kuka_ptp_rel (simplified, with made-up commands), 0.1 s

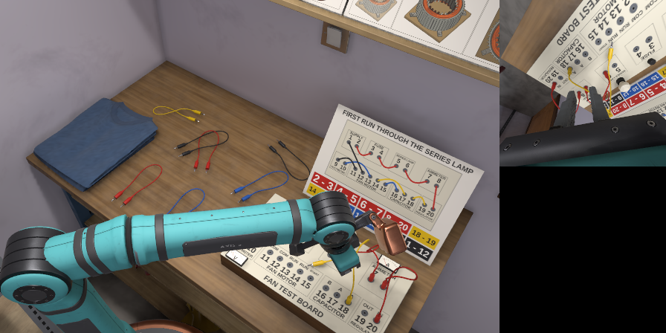R joints 76 -12 103 4 73 -14, 203 -516 203, 12 -24 -96, 89 45 0, 24. Camera -350 -359 1153, 66 6 -75, 9 -100 -1

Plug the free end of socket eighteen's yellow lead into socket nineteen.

PTP_REL {A1 -1.83, A2 1.27, A3 -0.82, A4 -1.05, A5 3.12, A6 3.76}
GRIP(26.7)
